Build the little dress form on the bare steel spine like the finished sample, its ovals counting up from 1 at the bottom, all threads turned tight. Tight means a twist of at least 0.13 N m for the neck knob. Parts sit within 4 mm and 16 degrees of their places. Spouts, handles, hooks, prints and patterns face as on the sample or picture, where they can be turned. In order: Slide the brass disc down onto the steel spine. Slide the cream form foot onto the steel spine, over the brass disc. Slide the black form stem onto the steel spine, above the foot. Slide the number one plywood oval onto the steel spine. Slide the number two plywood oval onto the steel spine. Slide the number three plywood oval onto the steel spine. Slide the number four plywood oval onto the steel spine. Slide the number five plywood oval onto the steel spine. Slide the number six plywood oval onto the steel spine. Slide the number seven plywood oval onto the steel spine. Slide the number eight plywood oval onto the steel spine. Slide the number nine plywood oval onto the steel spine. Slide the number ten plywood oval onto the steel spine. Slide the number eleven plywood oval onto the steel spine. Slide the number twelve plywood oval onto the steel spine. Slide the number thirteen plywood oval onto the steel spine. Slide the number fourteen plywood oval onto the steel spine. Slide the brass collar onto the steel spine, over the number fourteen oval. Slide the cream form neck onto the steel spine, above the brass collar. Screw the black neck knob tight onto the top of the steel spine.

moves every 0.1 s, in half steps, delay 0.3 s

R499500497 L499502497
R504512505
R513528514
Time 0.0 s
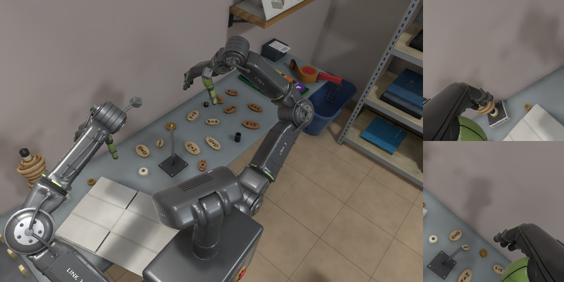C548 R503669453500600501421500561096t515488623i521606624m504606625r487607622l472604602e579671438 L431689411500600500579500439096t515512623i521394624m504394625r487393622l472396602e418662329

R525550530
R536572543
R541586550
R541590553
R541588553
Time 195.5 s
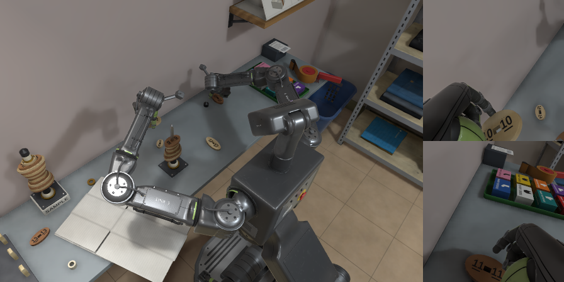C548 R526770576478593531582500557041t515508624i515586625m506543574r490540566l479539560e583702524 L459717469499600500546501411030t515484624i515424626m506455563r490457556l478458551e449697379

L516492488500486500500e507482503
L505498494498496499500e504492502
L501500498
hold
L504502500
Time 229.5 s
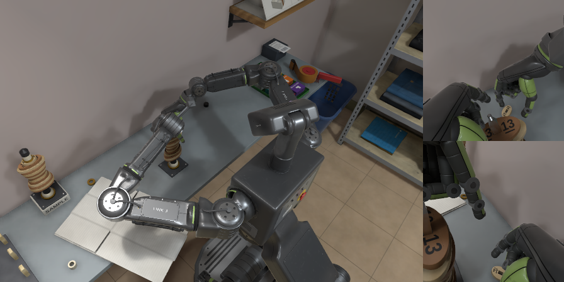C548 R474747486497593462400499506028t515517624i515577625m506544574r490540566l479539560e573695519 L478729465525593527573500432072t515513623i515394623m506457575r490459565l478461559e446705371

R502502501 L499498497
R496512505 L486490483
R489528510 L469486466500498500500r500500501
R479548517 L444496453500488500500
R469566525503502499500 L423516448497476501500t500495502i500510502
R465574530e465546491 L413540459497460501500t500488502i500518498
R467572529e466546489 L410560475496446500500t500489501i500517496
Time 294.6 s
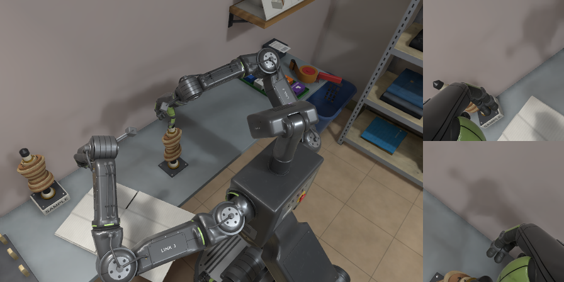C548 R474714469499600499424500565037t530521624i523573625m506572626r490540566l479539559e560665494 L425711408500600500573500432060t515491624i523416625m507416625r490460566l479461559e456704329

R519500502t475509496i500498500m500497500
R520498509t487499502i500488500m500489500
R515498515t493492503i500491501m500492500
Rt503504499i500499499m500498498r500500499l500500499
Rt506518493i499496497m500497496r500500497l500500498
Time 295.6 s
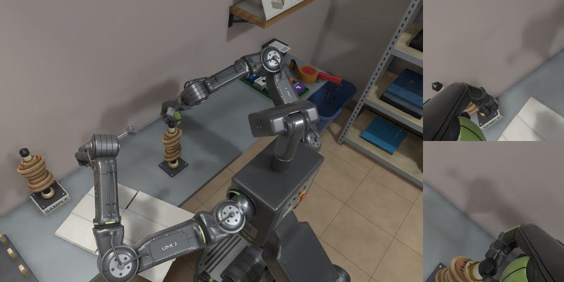C548 R479715466501600500424500565018t514533623i524568624m506565623r490540563l479539557e561662493 L426711409500600500573500432060t515491624i523416625m507416625r490460566l479461559e456704329

Rr500500497l500500498
hold
R497500501499508502500t506527489r500501498l500501498
R497500501499518502500
R497500501502522501500
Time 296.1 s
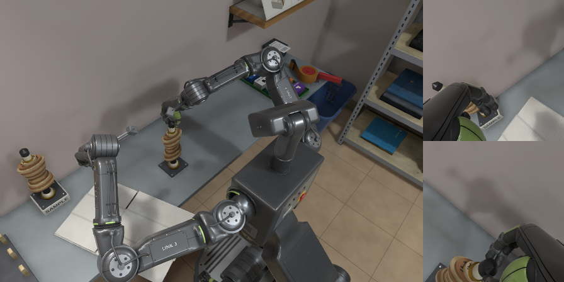C548 R479715466501600500424500565018t514533623i523567625m506564624r490540559l479540554e561662493 L426711409500600500573500432060t515491624i523416625m507416625r490460566l479461559e456704329

R497500501502524501500r499501499l500501499
R497500501499524502500
R496500500499524502500
R496500500500524500500r500501499
R496500500500524500500
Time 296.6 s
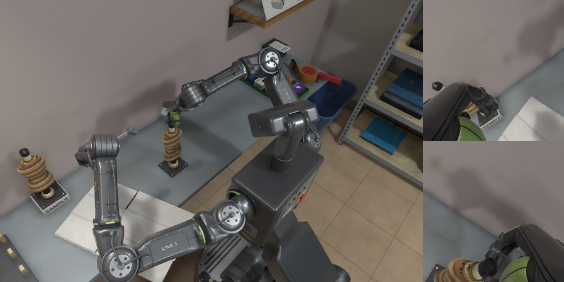C548 R479715466500600501436500577018t514533623i523567625m506564624r490542557l478541552e559661489 L426711409500600500573500432060t515491624i523416625m507416625r490460566l479461559e456704329

R496502500502524501500
R497502503501524503500
R497500503499524502500e486494476
R495500502500524500500e482500481
R495500502502524501500e475514491
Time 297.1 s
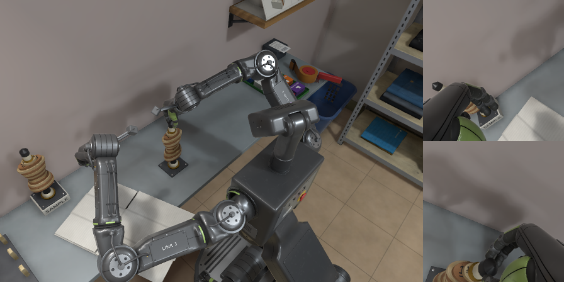C548 R479715465501600501454499589018t514533623i523567625m506564624r490543556l478541551e555660484 L426711409500600500573500432060t515491624i523416625m507416625r490460566l479461559e456704329

R495500502499524502500e475522497
R495500502499524502500e475524497
R497500503501526503500t507528489m499490496e475526497
R496500500501526503500e473526497
R495500502500524500500
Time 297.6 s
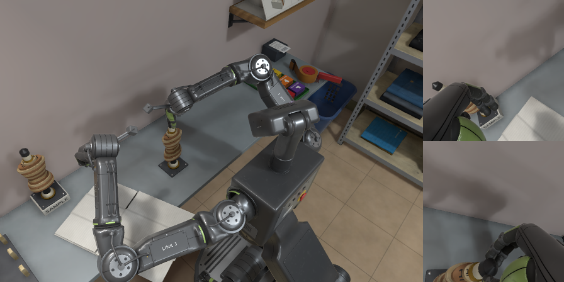C548 R479715465501600500475500597018t514533623i523567625m506565624r490543556l478541551e550662480 L426711409500600500573500432060t515491624i523416625m507416625r490460566l479461559e456704329

R497502503500524500500
R497502503501524503500
R497502503501518503500
hold
R496500505500502500500
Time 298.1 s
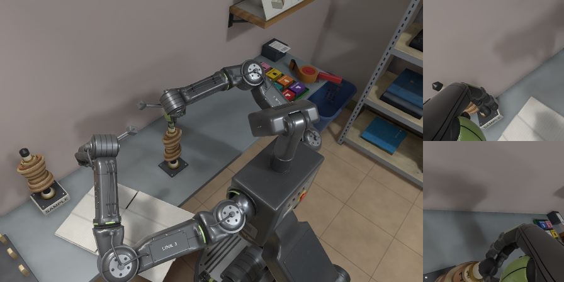C548 R478715465501600500500500600017t514534623i523568625m505565624r490543556l478541551e544667478 L426711409500600500573500432060t515491624i523416625m507416625r490460566l479461559e456703329

hold
R498502504
hold
Rt506524489m501491496
Rt503511497i500494499m500496499
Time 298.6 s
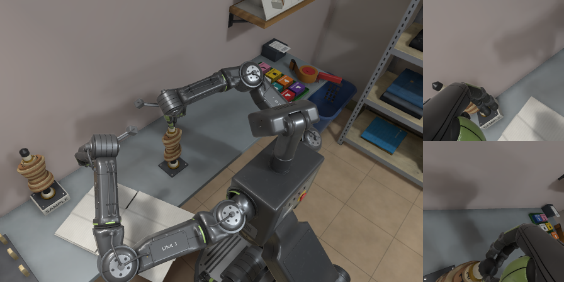C548 R478715465501600500504500600017t514534623i523568625m505565624r490543556l478541551e543668477 L426711409500600500573500432060t515491624i523416625m507416625r490460566l479461559e456704329

Rt500499500i500501500m500501500
R496504505t500497500i500503500m499502500
Rt500496500i500505500m500504500
R498502504t501490500i500506500m500508501r500498502l500499502
Rt502489500i500502500m501509501r500499504l500499503
R493498515500490500500t501492501i500499500m501504501l501497504
R482498531500478500500t500497500m501500500r500499506l501499505
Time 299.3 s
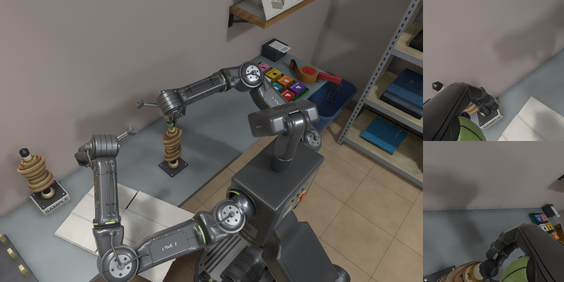C548 R478715465501600501504499600024t514530624i523571625m505567624r490543556l478541551e543668477 L426711409500600500573500432060t515491624i523416625m507416625r490460566l479461559e456704329

R478500540500472500500m501498500r500499505
R481502537499470502500t500502500r500499505l500500503
R496502538499470502500t501507500r500500502e522512545
R511502538500470500500t501513500r500500502l500500502
R526504529502470501500t498518499
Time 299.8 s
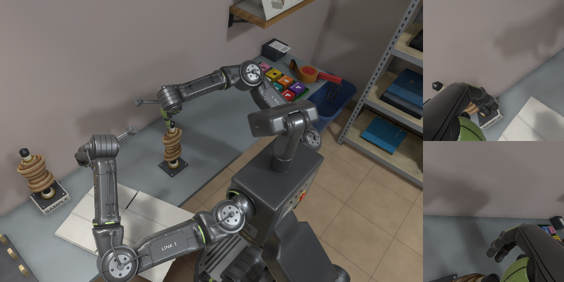C548 R474715470501600500490500599043t514515624i523572625m506573625r490540563l479539557e544669480 L426711409500600500573500432060t515491624i523416625m507416625r490460566l479461559e456703329

R536504516502472501500t493524498
R535504500503470499500t487527498
R530504487503468499500t479527497
R518504480501468498500t474523497
R506502476501468498500t471516497
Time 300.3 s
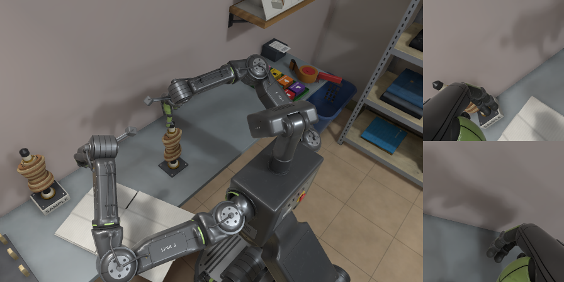C548 R475714474499600500462500593049t534508624i523572625m506573625r490540566l478539560e551670491 L425711408500600500573500432060t515491624i523416625m507416625r490460566l479461559e456704329

R506502481501478498500t470509498
R515500487501490498500t474506498i500498500m500498500
R520500496t485498502i500489500m500489500
Rt489496502m500489500
R511500509t496499500i500500499m500501499
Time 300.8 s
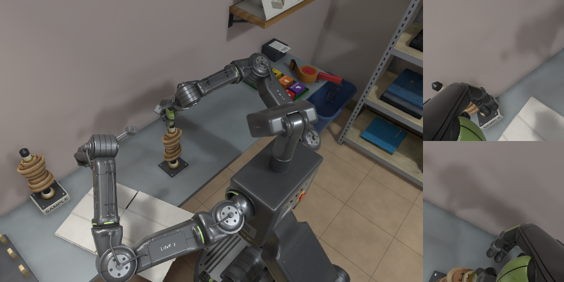C548 R476715466499600500440500580020t526537621i523572625m506573625r490540566l478539560e553670493 L425711409500600500573500432060t515491624i523416625m507416625r490460566l479461559e456704329

Rt501514496i499500499m500500498r500500498l501500498
Rt502526490i498494497m499495496r500500497
Rt502529488i499489496m499489495l501500497
Ri499488496m499490496r500500497
Rt501527489i499486496m500489497r500500497l501500497
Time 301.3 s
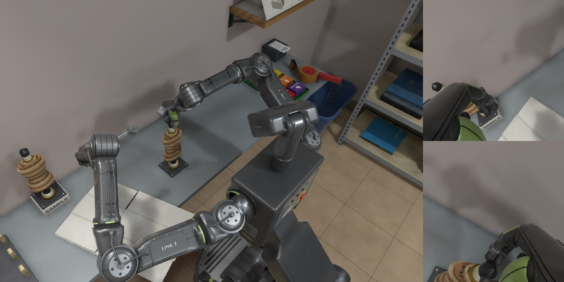C548 R478715466500600500439500579023t517530624i523567625m506568624r490540566l478539559e554670494 L426711409500600500573500432060t515491624i523416625m507416625r490460566l479461559e456704329

Rm500490497r500500497
Rr500500497l500500498
Rt502528488r500500497l500500498
R500502504502508501500
R500502504502518501500r500501497l500501498e492490483
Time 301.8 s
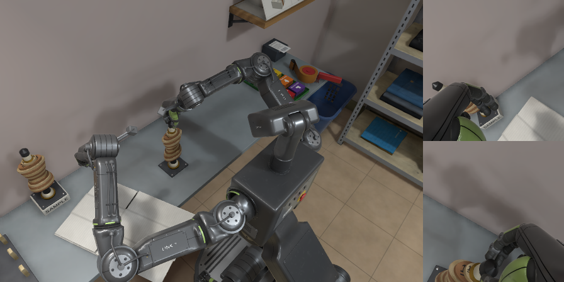C548 R478715465500600500439500579018t517532624i524566625m506565624r490540561l479539555e554670494 L426711409500600500573500432060t515491624i523416625m507416625r490460566l479461559e456704329

R500502504500524500500
R500502504500524500500
R500502504500524500500
R500502504502526501500r499501499l500501499
R500502504502526501500
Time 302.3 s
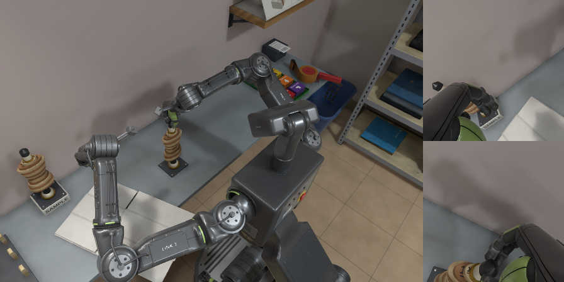C548 R478715465500600500447500585018t516532624i524566625m506565624r490541557l479540552e552669491 L426711408500600500573500432060t515491624i523416625m507416625r490460566l479461559e456704329

R500502504500526500500
R500502504500526500500r500502499
R500502504500526500500
R500502504502524501500
R500502504502524501500
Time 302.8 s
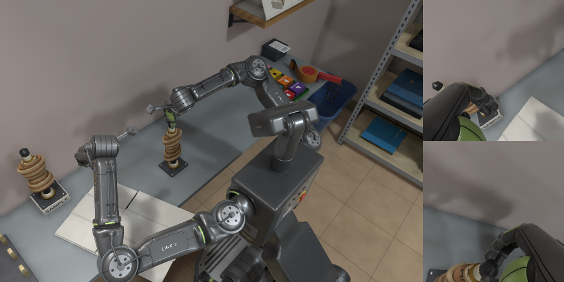C548 R478715465501600500468500595018t516532624i524565625m506565624r490541556l478541551e548668486 L426711408500600500573500432060t515491624i523416625m507416625r490460566l479461559e456704329

R500502504500526500500
R500502504500526500500e489498480
R500502504502524501500
R500502504502524501500
R500502504500526500500
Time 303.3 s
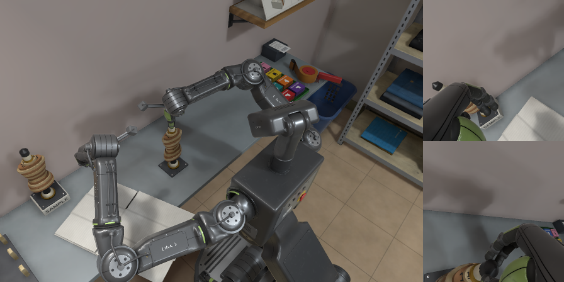C548 R478715465501600500490500599018t515532624i524565625m506565624r490543556l478541551e544669481 L426711409500600500573500432060t515491624i523416625m507416625r490460566l479461559e456704329

R500502504500526500500t505528488i497487496m500490496
R500502504502526501500
R500502504502524501500
R500502504502518501500e497498483
hold
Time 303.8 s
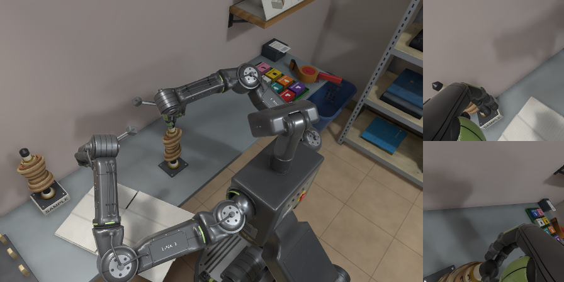C548 R478715465501600500512500599018t515532624i524565625m506566624r490543556l478541551e541670476 L426711409500600500573500432060t515491624i523416625m507416625r490460566l479461559e456703329

hold
hold
Rt503519493i499491497m500493497
R502504505t501505499i500498500m500498500
Rt500499500i500502500m500502500
Rt500497500i500504500m500504500
